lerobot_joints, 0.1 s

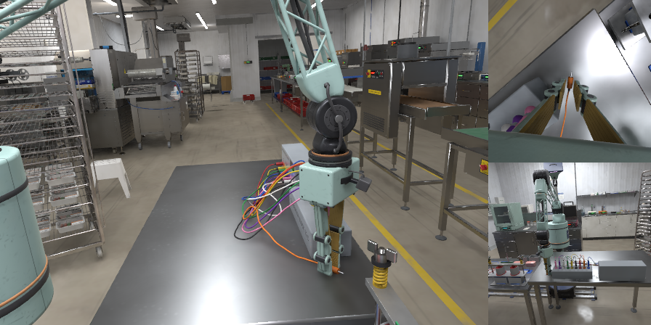R joints 88 60 103 0 18 48, 62 -769 24, 0 0 -100, -70 71 0, 22. Torso joints 341. Base. Camera -634 -576 473, 96 -2 -27, -3 -100 -6
{"j1.pos": 87.7, "j2.pos": 59.8, "j3.pos": 102.6, "j4.pos": 0.2, "j5.pos": 17.5, "j6.pos": 47.6, "grip.pos": 13, "t1.pos": 341.3, "forward.pos": 0.0, "left.pos": 0.0, "turn_left.pos": 0.0}

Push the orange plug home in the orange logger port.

{"j1.pos": 87.7, "j2.pos": 59.8, "j3.pos": 102.6, "j4.pos": 0.2, "j5.pos": 17.5, "j6.pos": 47.6, "grip.pos": 0, "t1.pos": 341.3, "forward.pos": 0.0, "left.pos": 0.0, "turn_left.pos": 0.0}
